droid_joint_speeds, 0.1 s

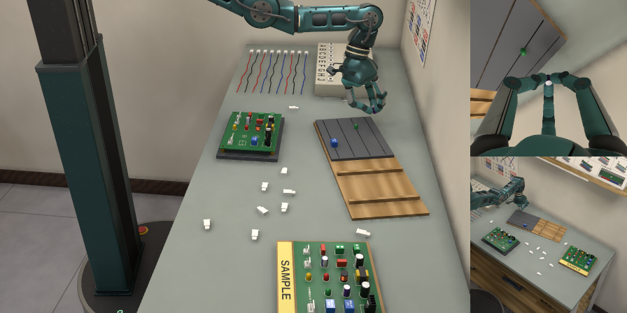R joints 1 55 35 -11 -104 -16, 678 -33 80, 42 -1 -91, 87 27 41, 7, tips 0 -12 151, 10 6 152, -10 6 152. Torso joints 686. Base. Camera 357 -1232 715, -4 84 -55, 100 2 -4

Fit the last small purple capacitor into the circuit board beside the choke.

[-0.15, -0.32, 0.57, -0.87, 0.26, -1.42, 1.00, 0.000, 0.000, 0.000, 0.000, 0.000, 0.000, 0.000, 0.000, 0.000, 0.000, 0.000, 0.000, 0.00]
